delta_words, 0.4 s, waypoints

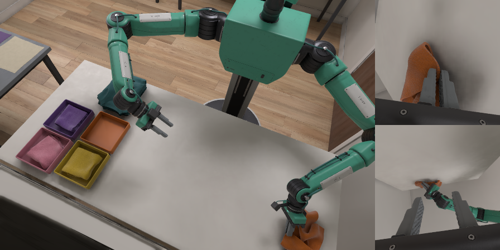R -51 814 448, 75 58 -31, 38 0 93, 44. L 469 1026 83, -1 77 -64, 1 64 77, 7. Base. Camera 1049, 3 86 50, 100 -4 0

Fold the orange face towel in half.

R right 1 tipright 1 L up 4 near 1 tipaway 1 close 3 B500500500
